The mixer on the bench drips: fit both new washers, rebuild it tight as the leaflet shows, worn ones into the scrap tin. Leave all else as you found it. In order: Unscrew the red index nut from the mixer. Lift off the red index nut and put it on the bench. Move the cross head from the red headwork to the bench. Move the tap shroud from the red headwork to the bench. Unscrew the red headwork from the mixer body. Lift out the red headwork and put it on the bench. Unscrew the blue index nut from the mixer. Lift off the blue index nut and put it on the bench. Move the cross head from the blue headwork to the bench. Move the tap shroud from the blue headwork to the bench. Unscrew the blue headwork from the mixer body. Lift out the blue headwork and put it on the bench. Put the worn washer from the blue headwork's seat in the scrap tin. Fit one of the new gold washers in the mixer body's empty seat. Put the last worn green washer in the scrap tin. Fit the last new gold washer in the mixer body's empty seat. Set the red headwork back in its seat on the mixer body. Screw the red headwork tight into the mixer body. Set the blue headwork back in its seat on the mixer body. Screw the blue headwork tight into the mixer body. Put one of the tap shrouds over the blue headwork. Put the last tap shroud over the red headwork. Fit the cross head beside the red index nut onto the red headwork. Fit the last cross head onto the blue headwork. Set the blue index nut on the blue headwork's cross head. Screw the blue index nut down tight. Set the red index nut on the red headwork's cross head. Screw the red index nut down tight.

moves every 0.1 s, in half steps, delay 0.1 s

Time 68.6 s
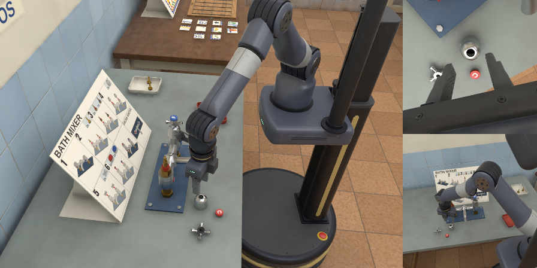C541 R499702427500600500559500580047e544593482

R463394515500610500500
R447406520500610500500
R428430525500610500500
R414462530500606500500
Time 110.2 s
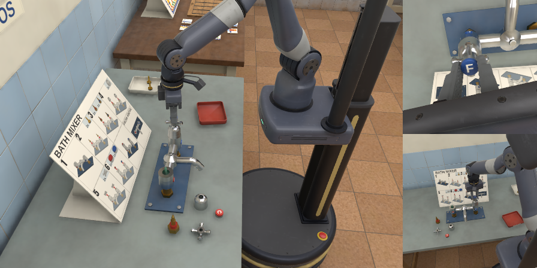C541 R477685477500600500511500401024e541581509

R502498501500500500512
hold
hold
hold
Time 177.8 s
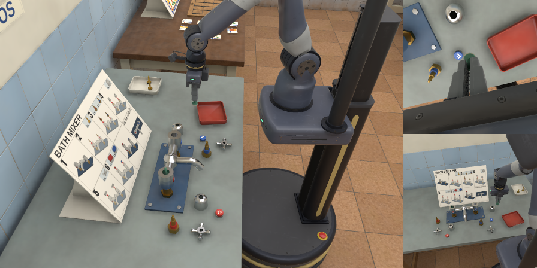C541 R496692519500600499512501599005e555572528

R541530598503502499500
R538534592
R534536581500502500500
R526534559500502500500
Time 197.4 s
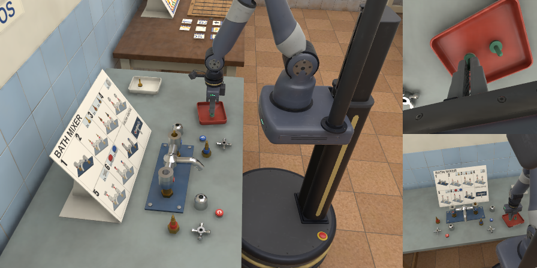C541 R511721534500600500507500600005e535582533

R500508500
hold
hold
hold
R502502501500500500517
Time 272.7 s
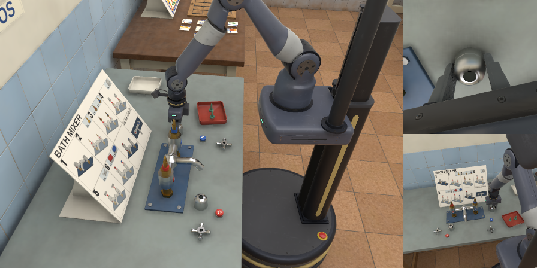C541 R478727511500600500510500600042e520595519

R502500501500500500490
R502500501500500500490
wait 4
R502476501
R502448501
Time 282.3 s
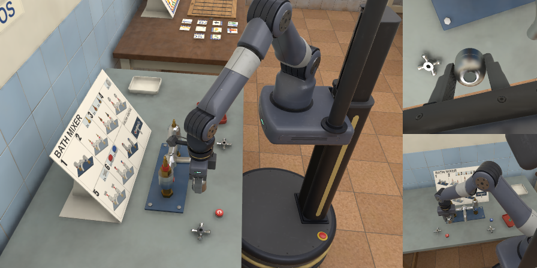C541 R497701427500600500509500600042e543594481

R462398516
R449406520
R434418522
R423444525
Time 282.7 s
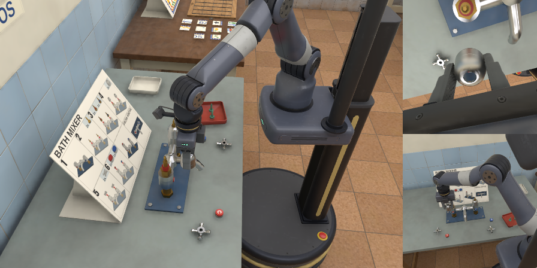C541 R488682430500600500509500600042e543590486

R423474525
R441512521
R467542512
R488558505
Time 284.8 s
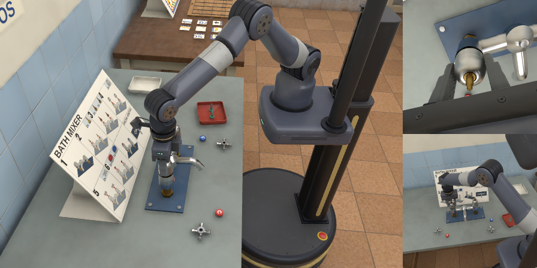C541 R473699435500600500509500600042e531601484

hold
hold
R501502503500500500516
hold
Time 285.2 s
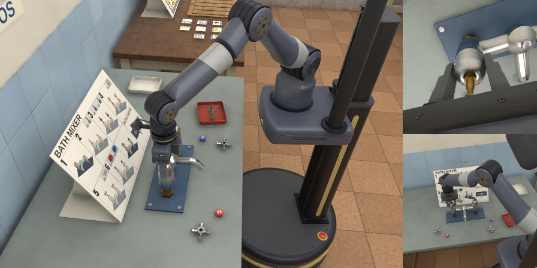C541 R473700435500600500509500600042e531602484

hold
hold
R504486502
R504464502
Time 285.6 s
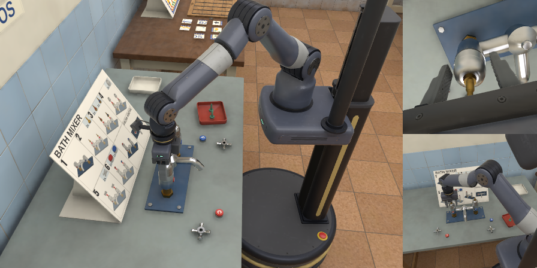C541 R473700435500600500509500600058e530602484

R502442501
R501424503
R504422500500500500516
R511432492
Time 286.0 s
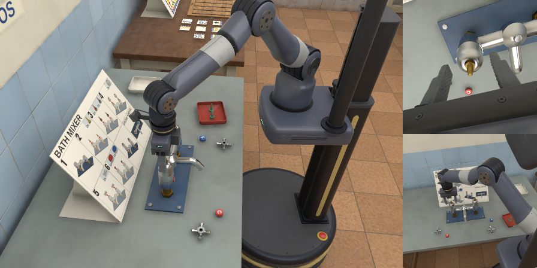C541 R473687435500600500509500600058e534596487

R525460475
R540490453
R552522439
R558544433
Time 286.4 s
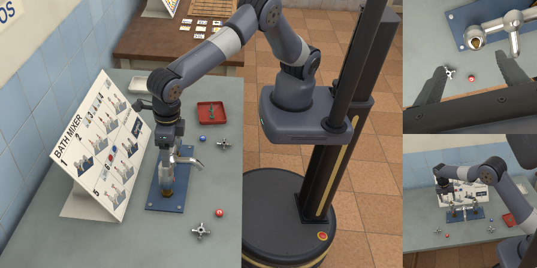C541 R479681428500600500509500600074e538597482

R558556433
R556566437
R552572439
R549578442
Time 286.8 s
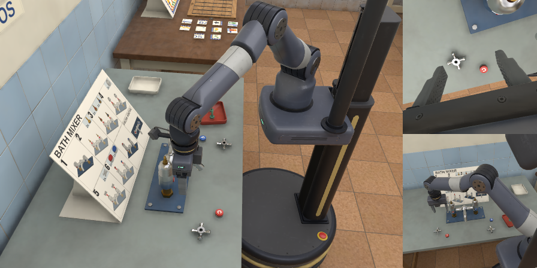C541 R491695413500600501509499600074e540604472

R544580451
R537580460
R526568473
R514554487
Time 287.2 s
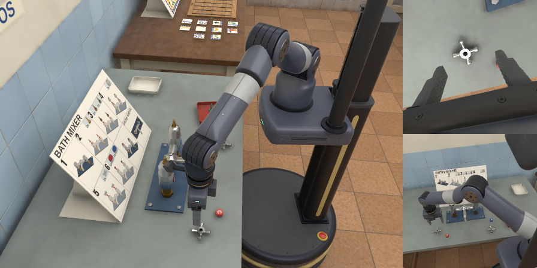C541 R500712402500600501509499600074e541614464

R505532496
hold
hold
hold
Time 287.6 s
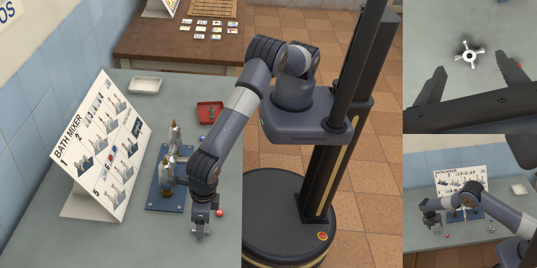C541 R501718401500600501509499600074e541617462

R501498503
R501502503
R501516503
R502532501
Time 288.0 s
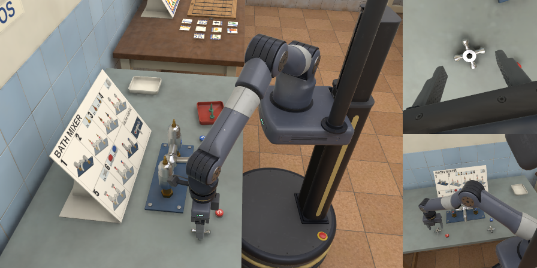C541 R501720401500600500509500600074e541617462

R502538501
R501536503
R501528503
R501520503
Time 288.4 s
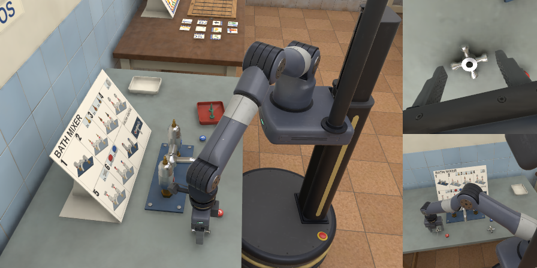C541 R501727401500600500509500600074e540621461

R502510501
hold
hold
R501498503498500499460
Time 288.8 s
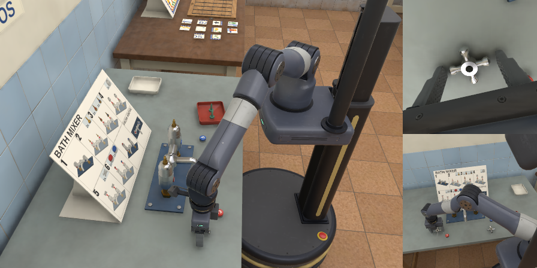C541 R501729401500600500509500600074e539623460

R501498503498500499460
R499498502499500502460
R502498501499500502460
R502498501500500500490
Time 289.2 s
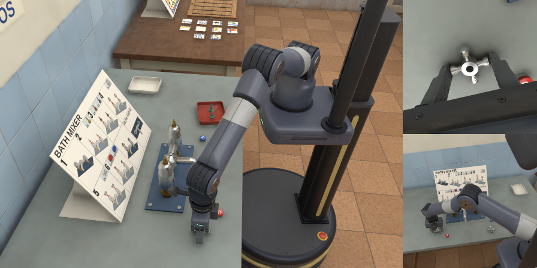C541 R500729401500600500509500600057e539622460

R502498501500500500490
R501498503500500500490
hold
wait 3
R501474503
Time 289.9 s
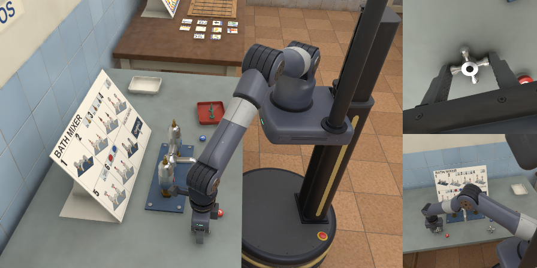C541 R501729401500600500509500600057e539622460

R501448503
R496418507
R493404514
R484392521
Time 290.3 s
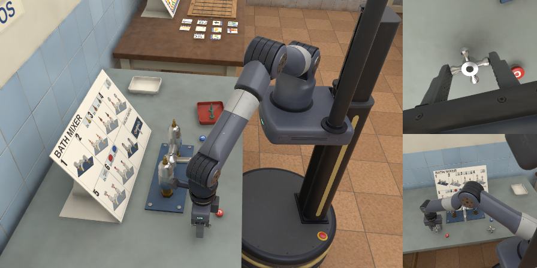C541 R500719402500600500509500600057e541616463

R478392529
R470396541
R462404550
R456412558
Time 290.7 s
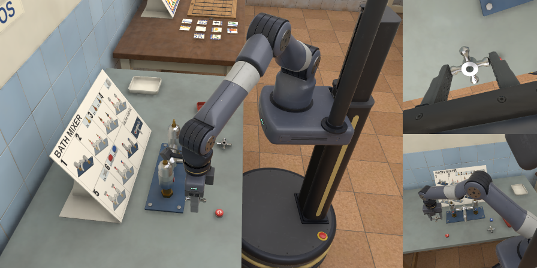C541 R495697408500600499509501600057e542604471

R450420566
R443436574
R439452578
R440480575
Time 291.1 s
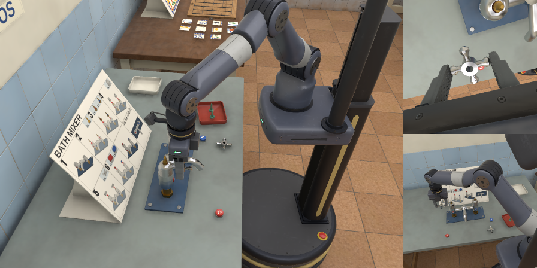C541 R483679424500600499509501600057e539595484

R450508564
R469526542
R487532520
R496520507
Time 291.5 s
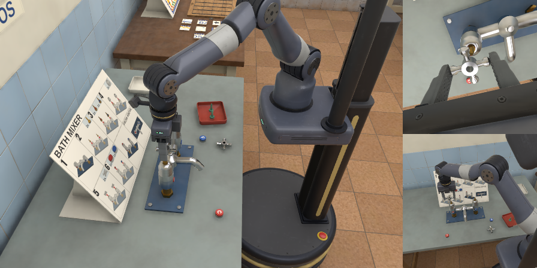C541 R474681435500600499509500600057e535595487

R501506503
hold
hold
R502502501
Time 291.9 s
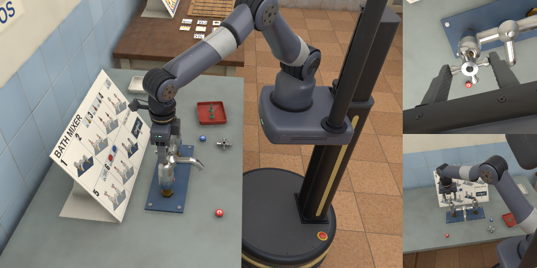C541 R473683435500600500509500600057e534596487

R502508501
R502516501
R502518501
R501518503
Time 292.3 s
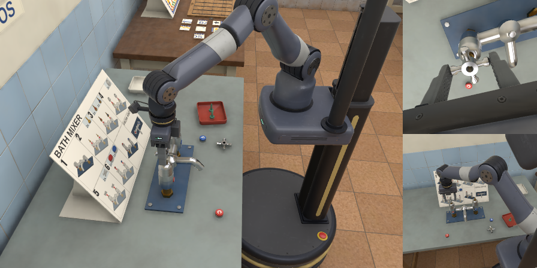C541 R473685435500600500509500600057e534596487

R501516503
R501514503
R502512501
hold
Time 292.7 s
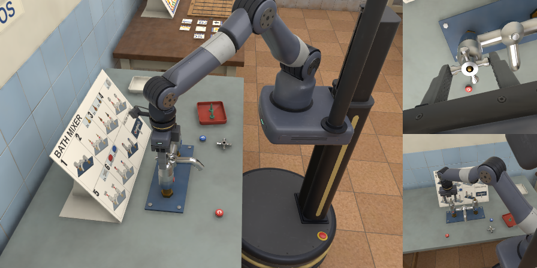C541 R473689435500600500509500600057e533598486

hold
R502502501500500500515
hold
hold
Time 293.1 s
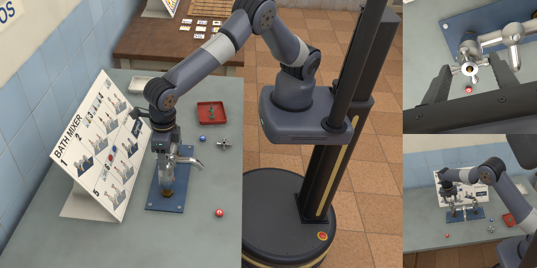C541 R473690435500600500509500600060e533598486

hold
R501484503
R501464503
R507448508
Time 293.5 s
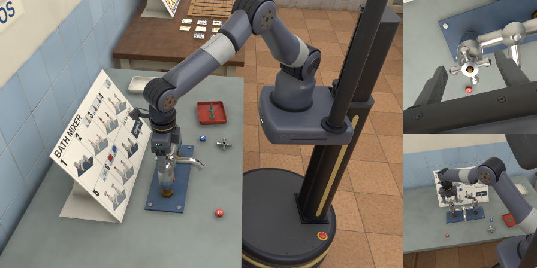C541 R473688435500600500509500600072e534597487

R517444520
R531456539500500500503
R551480563
R562504580
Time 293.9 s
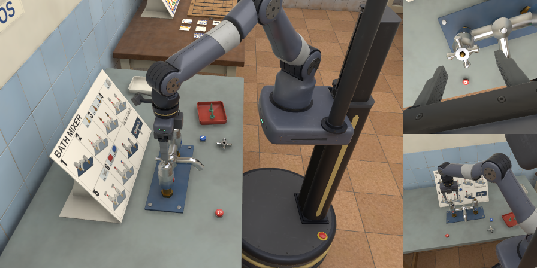C541 R478679441500600500509500600075e540587493

R566520584
R566532584
R566538582
R564542581
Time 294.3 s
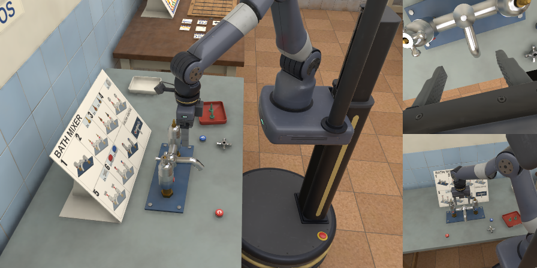C541 R491683456500600499509501600075e548580501

R563546583
R560548579
R561554577
R559558576
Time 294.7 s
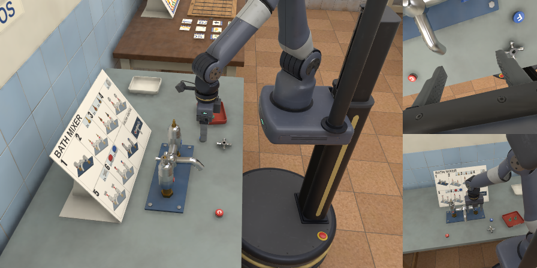C541 R506694475500600499509501600075e554574510

R559562574
R552564565
R546568558
R533560544
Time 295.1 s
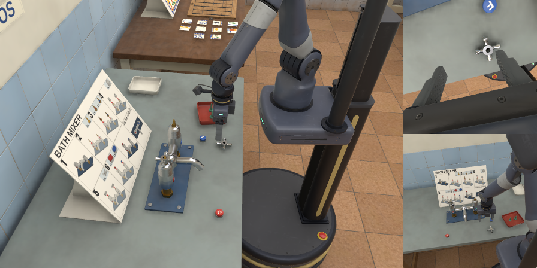C541 R517707488500600499509501600075e553575511

R519548528
R509530514
R504514505
hold
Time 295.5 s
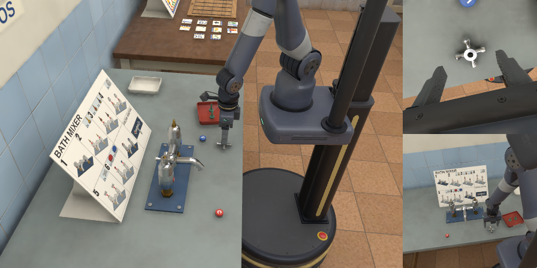C541 R522717495500600500509500600075e546578509

hold
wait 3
R499500502
hold
hold
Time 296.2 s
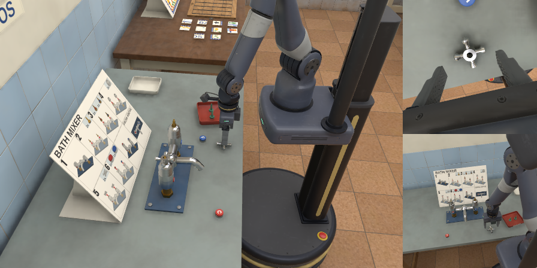C541 R522718495500600500509500600075e545579508

hold
R500516500
R500534500
R502540501
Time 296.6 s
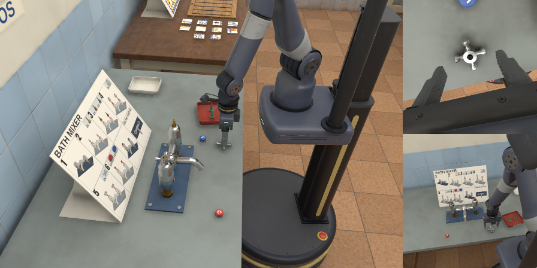C541 R522721494500600500509500600075e542581506

R501536503
R501530503
R501522503
R502510501
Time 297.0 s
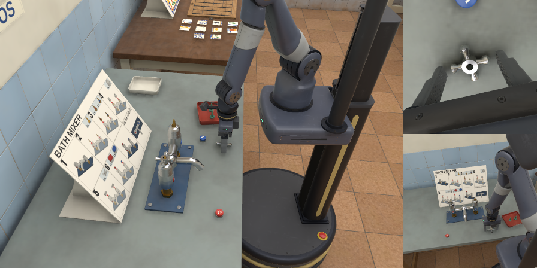C541 R522728495500600500509500600075e536586503

R500502500
hold
R501500503500500500460
R501500503500500500460
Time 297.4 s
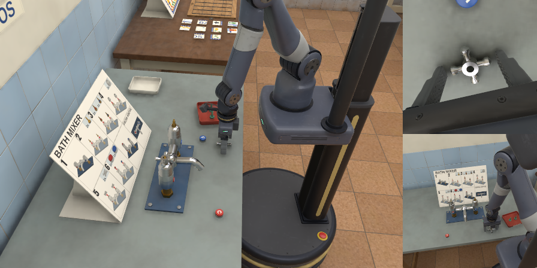C541 R522728495500600500509500600070e536586502

R502498501500500500460
R502498501500500500460
R501498503500500500490
R501500503500500500490
